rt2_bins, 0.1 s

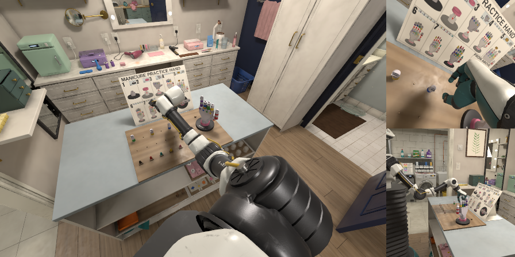R 569 -449 118, -1 0 -100, 88 -47 0, 16, tips 15 25 124, 15 69 125, 6 43 74, -10 40 66, -21 39 60. Base. Head -48 46. Camera 56 -64 677, 45 -52 -73, -74 -67 1

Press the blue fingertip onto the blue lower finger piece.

0 129 129 121 128 129 133 212 128 128 128 128 128 128 128 128 128 128 128 128 128 128 128 128 128 128 128 128
